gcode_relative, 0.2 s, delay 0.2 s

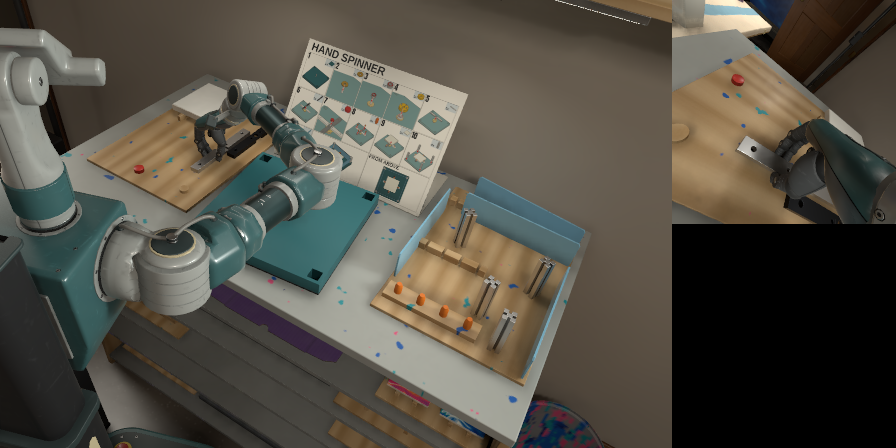R 639 15 874, 0 1 -100, 34 94 0, 21, tips 15 26 125, 24 63 126, 6 62 126, -10 40 66, -22 39 60. Base. Camera -406 -443 1708, 72 9 -68, 20 -98 9

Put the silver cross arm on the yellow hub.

G91 G1 X0.0 Y0.5 Z5.2 A0.0 B0.0 C0.0 S3.1
M100 (thumb) -0.1 3.6 -2.1
M100 (index) 0.6 -1.9 0.0
M100 (middle) -0.9 -1.4 -0.4
M100 (ring) 0.0 0.1 -1.6
M100 (little) 0.1 0.2 -1.3
